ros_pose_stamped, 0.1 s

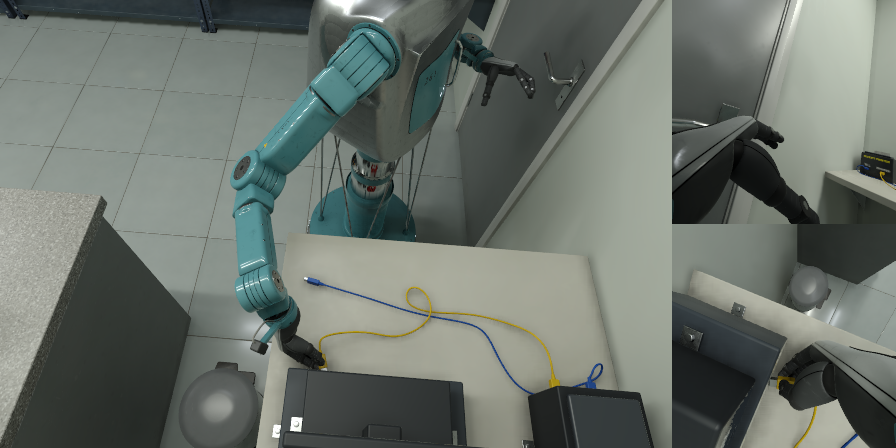R 272 -672 58, 91 10 -40, -38 -14 -91, 5, tips 15 57 116, 20 77 127, 4 78 125. L 277 193 79, 52 -80 -30, -80 -32 -51, 96, tips 15 12 123, 21 -106 124, 4 -106 125. Base. Camera 378 -822 936, -26 42 -87, 82 57 3
right_pose: {position: {x: 0.2721, y: -0.6715, z: 0.0576}, orientation: {x: -0.648, y: 0.528, z: -0.385, w: 0.391}}
right_gripper: {position: 0.0053}
right_thumb: {thumb_x: 0.0147, thumb_y: 0.0574, thumb_z: 0.1163}
right_index: {index_x: 0.0198, index_y: 0.0772, index_z: 0.1270}
right_middle: {middle_x: 0.0037, middle_y: 0.0782, middle_z: 0.1254}
left_pose: {position: {x: 0.2772, y: 0.1931, z: 0.0786}, orientation: {x: 0.571, y: -0.569, z: 0.578, w: 0.127}}
left_gripper: {position: 0.0960}
left_thumb: {thumb_x: 0.0151, thumb_y: 0.0119, thumb_z: 0.1231}
left_index: {index_x: 0.0212, index_y: -0.1056, index_z: 0.1242}
left_middle: {middle_x: 0.0041, middle_y: -0.1062, middle_z: 0.1253}
base: {forward: 0.0000, left: 0.0000, turn_left: 0.000}

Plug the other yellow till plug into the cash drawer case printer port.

right_pose: {position: {x: 0.2779, y: -0.6762, z: 0.0591}, orientation: {x: -0.671, y: 0.491, z: -0.373, w: 0.411}}
right_gripper: {position: 0.0000}
right_thumb: {thumb_x: 0.0207, thumb_y: 0.0668, thumb_z: 0.1105}
right_index: {index_x: 0.0203, index_y: 0.0631, index_z: 0.1251}
right_middle: {middle_x: 0.0041, middle_y: 0.0710, middle_z: 0.1239}
left_pose: {position: {x: 0.2784, y: 0.1921, z: 0.0785}, orientation: {x: 0.571, y: -0.569, z: 0.577, w: 0.127}}
